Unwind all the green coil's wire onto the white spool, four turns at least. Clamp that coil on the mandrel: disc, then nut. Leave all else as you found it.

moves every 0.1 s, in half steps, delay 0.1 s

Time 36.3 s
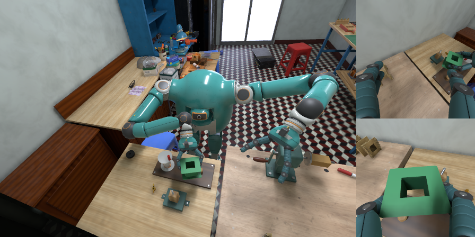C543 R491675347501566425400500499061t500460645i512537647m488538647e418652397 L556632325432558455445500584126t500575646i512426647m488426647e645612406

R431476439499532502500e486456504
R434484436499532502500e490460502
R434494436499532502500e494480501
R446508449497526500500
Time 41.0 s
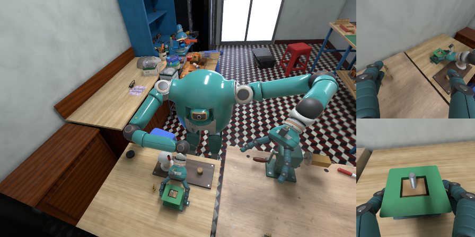C543 R470699327473565428406499535103t500439646i512559647m488560647e417658399 L556632326432558455445500584126t500575646i512426647m488426647e645612406

hold
R500492500
R500484500
R500468500
R500456503
R502446501
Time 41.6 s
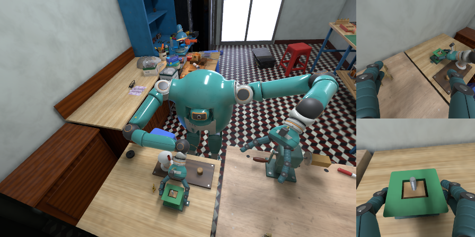C543 R470694327473564428406499535103t500439646i512559647m488560647e416655399 L556632326432558455445500584126t500575646i512426647m488426647e645612406

R500440500
R500442500
R500450500
R500464500
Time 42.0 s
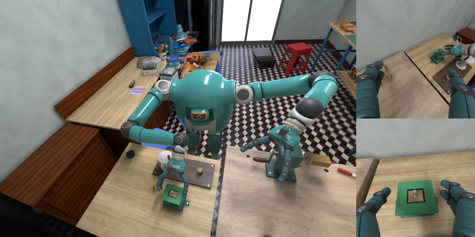C543 R470682327473565429406499535103t500439646i512559647m488560647e416649397 L556632326432558455445500584126t500575646i512426647m488426647e645612406

R500478500
R500490500
hold
hold
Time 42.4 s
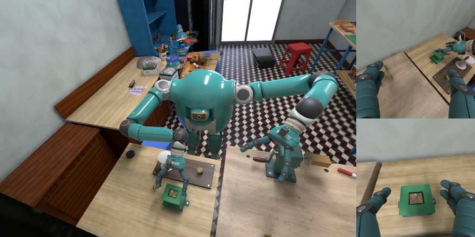C543 R470678327473565429406499535103t500439646i512559647m488560647e416647397 L556632326432558455445500584126t500575646i512426647m488426647e645612406

hold
R497494503
R491488508503500500500t500506500i500497500m500497500
R475480524508500496500t500514500i500489500m500489500
R459476541512500494500t500512500i500489500
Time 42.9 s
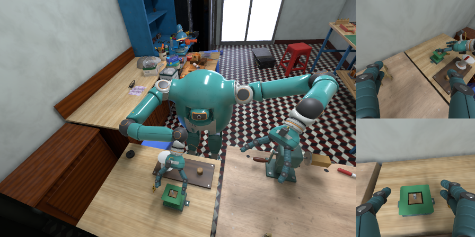C543 R468676329473566430406499535098t500443646i512558647m488558647e414645399 L556632325432558455445500584126t500575646i512426647m488426647e645612406

R442476558518500494500i500489500m500489500
R429480571523500493500t500503500i500496500m500496500
R424482575525500492500t500503500i500496500m500496500
R424484575526500490500t500495500i500498500m500498500
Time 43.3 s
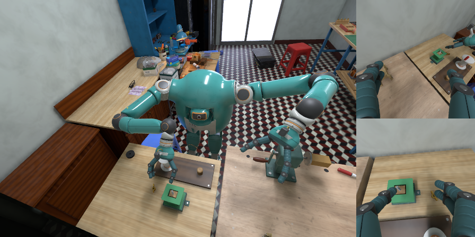C543 R455671342477576440406499535077t500452646i512547647m488547647e400640411 L556632326432558455445500584126t500575646i512426647m488426647e645612406

R424490575526500490500t500502500i500492499m500493499
R424496575525500492500t500499500i500500499m500500499
R426508571525500492500t500508500i500495500m500495500
R426520571525500492500t500503499i500502500m500501500
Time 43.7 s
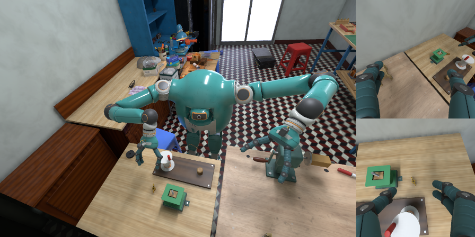C543 R439670359483587455406500534073t500452646i512542646m488543646e387636429 L556632326432558455445500584126t500575646i512426647m488426647e645612406

R427528570525500492500
R430532567522500492500t500499500
R430534567522500492500
R430534567523500493500
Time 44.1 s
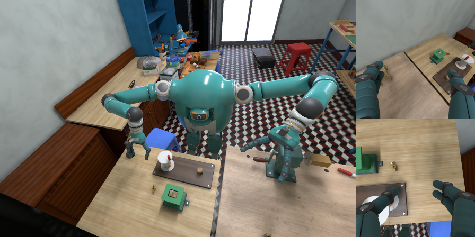C543 R423676375489595470406500534071t500455645i512543646m488543646e380631451 L556632325432558455445500584126t500575646i512426647m488426647e645612406

R430534567523500493500
R430536567522500492500
R430534567522500492500
R433534564522502492500
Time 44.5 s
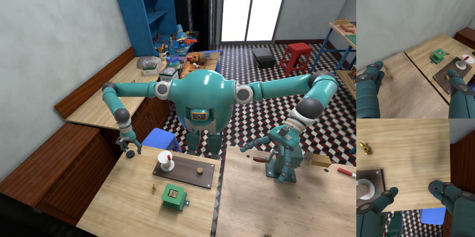C543 R410683388494599485406500534071t500455646i512543646m488543646e380624464 L556632325432558455445500584126t500575646i512426647m488426647e645612406

R444538553518502494500
R457540540514500496500 L500500500
R475534524510500498500
R490528510
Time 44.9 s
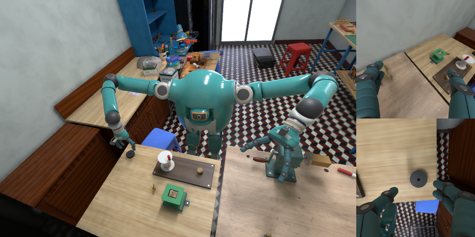C543 R397692401500600499406500535071t500455646i512543646m488544646e382618473 L556632326432558455445500584126t500575646i512426647m488426647e645612406

R497518503
R500510500
hold
hold
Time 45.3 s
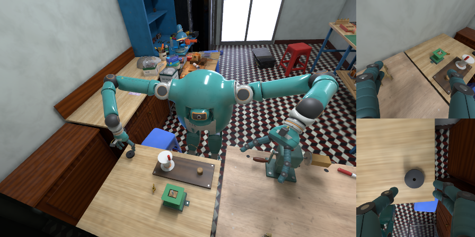C543 R396696402500600500406500535071t500455646i512543646m488544646e382619473 L556632326432558455445500584126t500575646i512426647m488426647e645612406

R500500500
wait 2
R501504498
R501510496
R501520493
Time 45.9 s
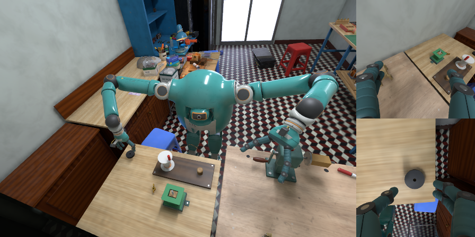C543 R397696402500600500406500535071t500455646i512543646m488544646e382619473 L556632326432558455445500584126t500575646i512426647m488426647e645612406

R501528493i500499500m500499500
R502534494t500505500i500496500m500496500
R501534496t500502500i500499500m500499500
R500530497t500506499i500495500m500495500
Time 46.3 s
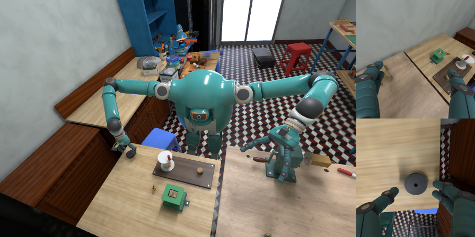C543 R397703400500600500406500535067t500457646i512542646m488542646e381623471 L556632326432558455445500584126t500575646i512426647m488426647e645612406

R500524500t500499500i500501500m500501500
R500514500m500501500
R500508500
Rt500499500
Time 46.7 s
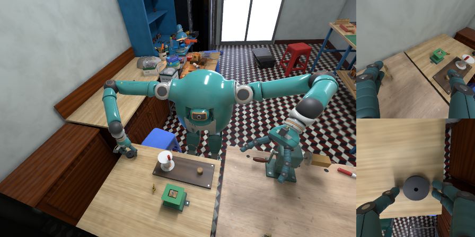C543 R397707400500600500406500535067t500457646i512542646m488542646e380626469 L556632326432558455445500584126t500575646i512426647m488426647e645612406

hold
Rt500504500i500496500m500496500
R500500500t500505500i500495500m500495500
Rt500505500i500495500m500495500
Rt500505500i500495500m500495500
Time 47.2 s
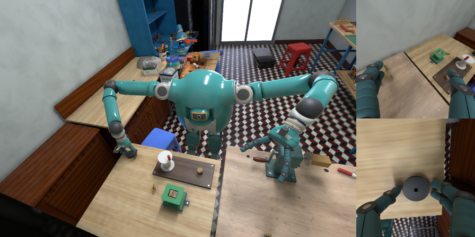C543 R397707400500600500406500535059t500461646i512538646m488538646e380626469 L556632326432558455445500584126t500575646i512426647m488426647e645612406

Rt500505500i500495500m500495500
Rt500505500i500495500m500495500
Rt500505500i500495500m500495500
Rt500505500i500495500m500495500
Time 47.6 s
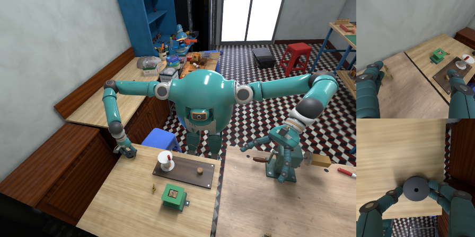C543 R397707400500600500406500535050t500466646i512533646m488533646e380626469 L556632326432558455445500584126t500575646i512426647m488426647e645612406

Rt500501500i500500501m500500501
Rt500507498i500496499m500496499
Rt500513497i500491498m500491498
Rt500517495i500487497m500487497
hold
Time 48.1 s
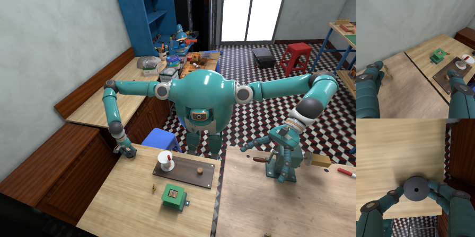C543 R397707400500600500406500535046t500468645i512532646m488532646e380626469 L556632326432558455445500584126t500575646i512426647m488426647e645612406

R500496500t500517496i500486497m500486497
R500492500t500516496
R500482500
R500472500
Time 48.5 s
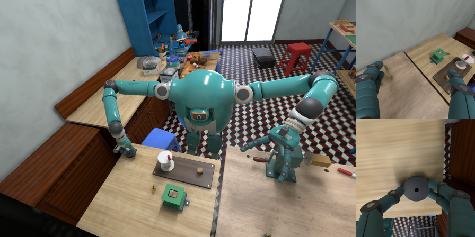C543 R397706400500600500406500535045t500469645i512532646m488531646e380625470 L556632326432558455445500584126t500575646i512426647m488426647e645612406

R500462500
R500458500
R502466501
R500478500
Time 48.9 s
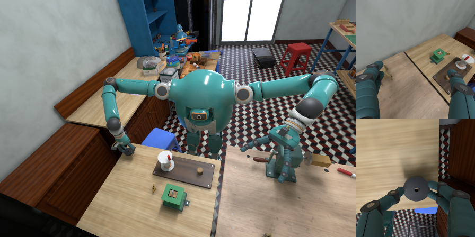C543 R397698400500600500406500535045t500469645i512532646m488531646e381621471 L556632326432558455445500584126t500575646i512426647m488426647e645612406

R500488500501500498500
hold
R500500500
hold
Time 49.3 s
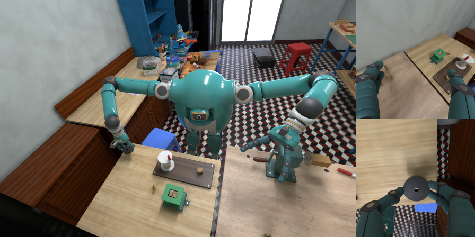C543 R397696400500600500406500535045t500469645i512532646m488531646e381621471 L556632326432558455445500584126t500575646i512426647m488426647e645612406

R501500498
R509496492500498500500
R518488481500496500500
R535478467500494500500e493524464
R550470451500492500500e491538444
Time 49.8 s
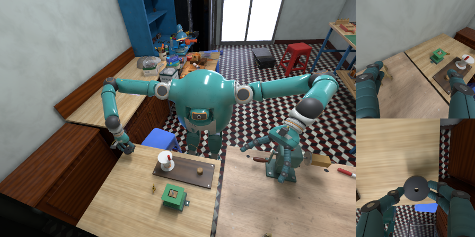C543 R399695398500600500406500533045t500469645i512532646m488531646e381623470 L556632326432558455445500584126t500575646i512426647m488426647e645612406

R561464441500490500500
R567462436500488500500
R567458433499488502500
R569458435500488500500
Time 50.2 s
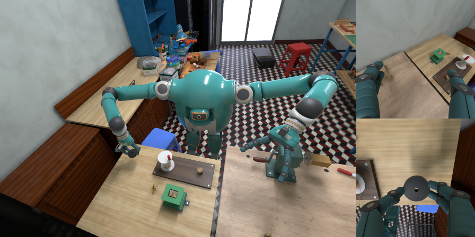C543 R413686384500600500403500525045t500469645i512532646m488531646e381634448 L556632326432558455445500584126t500575646i512426647m488426647e645612406

R569460435500488500500
R570460433500488500500e536498405
R569460435500488500500e541476412
R570460433498488499500e546464419
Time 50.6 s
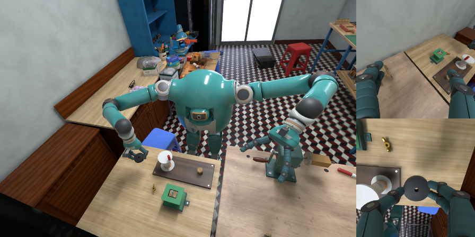C543 R426679371500600500402500517045t500469645i512532646m488531646e386636432 L556632326432558455445500584126t500575646i512426647m488426647e645612406

R570470433498488499500e552472421
R570476430498488499500e559468424
R573490430500488500500e563478425
R574498429500488500500
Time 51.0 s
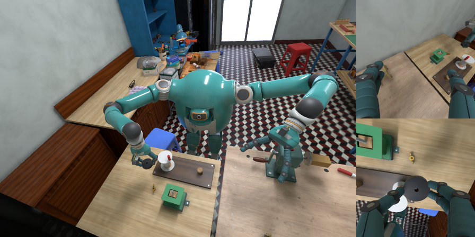C543 R442672356500600500400500508045t500469645i512532646m488531646e397629414 L556632326432558455445500584126t500575646i512426647m488426647e645612406

R574508429500488500500
R575504427497488500500
R573508430497488500500
R570510433498488499500
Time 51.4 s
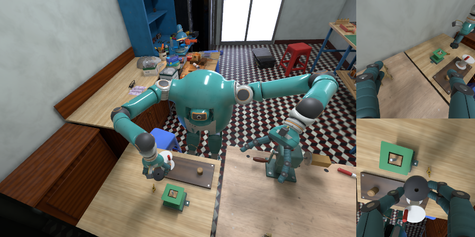C543 R460672339500600501400500498045t500469645i512532646m488531646e418629396 L556632326432558455445500584126t500575646i512426647m488426647e645612406

R557514446498490499500
R539516462497492500500
R519514480
R506514492
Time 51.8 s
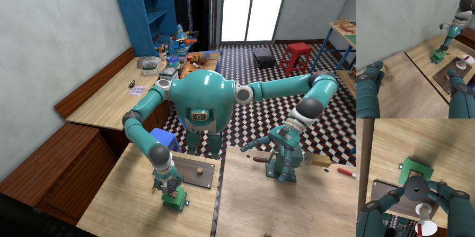C543 R471675328500600500400500491045t500469645i512532646m488531646e430630390 L556632326432558455445500584126t500575646i512426647m488426647e645612406

R501512498
R500508500
hold
hold
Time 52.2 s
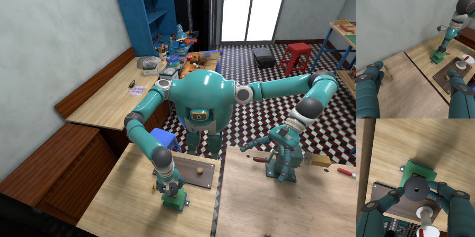C543 R471678328500600500400500491045t500469645i512532646m488531646e430631390 L556632326432558455445500584126t500575646i512426647m488426647e645612406

R500500500
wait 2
R498502499
hold
R497504497
R497506497
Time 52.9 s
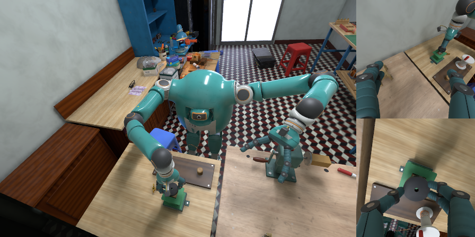C543 R471678327500600500400500491045t500469645i512532646m488531646e430631390 L556632326432558455445500584126t500575646i512426647m488426647e645612406

R498508499
R500510500
R500512500
R500516500
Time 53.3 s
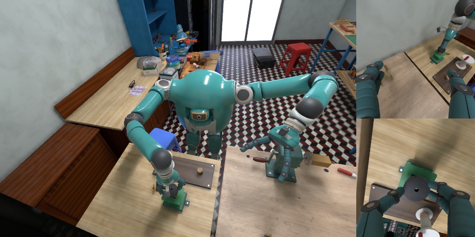C543 R470680327500600500400500491045t500469645i512532646m488531646e430632390 L556632326432558455445500584126t500575646i512426647m488426647e645612406

R500520500
R500526500
R500526500
R500522500
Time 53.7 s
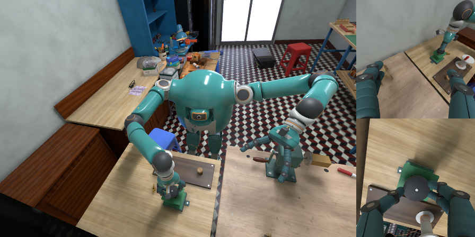C543 R470685327500600500400500491045t500469645i512532646m488531646e429635390 L556632326432558455445500584126t500575646i512426647m488426647e645612406

R500516500
R500508500
hold
R500502500
